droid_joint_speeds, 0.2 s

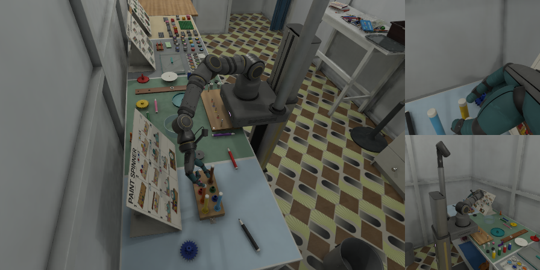R joints -13 72 60 60 0 33 -7, 405 528 186, -61 49 -63, 63 78 -1, 17, tips 13 19 105, 13 59 105, 6 37 62. Torso joints 575. Base. Camera 524 905 858, -17 -65 -74, -98 20 5

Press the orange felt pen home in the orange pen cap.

[-0.03, 0.03, -0.03, -0.01, 0.00, -0.04, 0.00, 0.79, 0.000, 0.000, 0.000, 0.000, 0.000, 0.000, 0.000, 0.000, 0.000, 0.000, 0.000, 0.000, 0.00]
